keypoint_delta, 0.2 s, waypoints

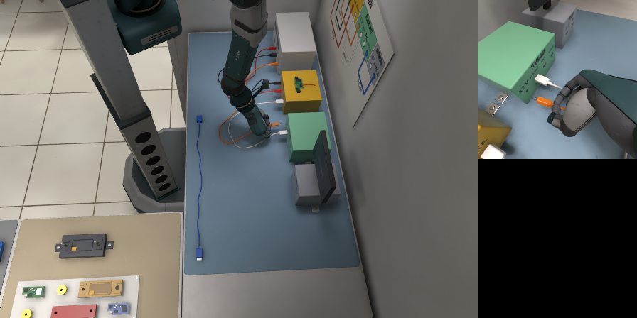R 123 1049 685, 50 78 37, 12 36 -92, 0, tips 18 38 106, 19 52 108, 7 45 63. Base. Camera 1076, 1 88 47, 100 -1 0

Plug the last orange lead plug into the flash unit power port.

R503496497500494510495502504t502516490i504484488m500500501 B500500500
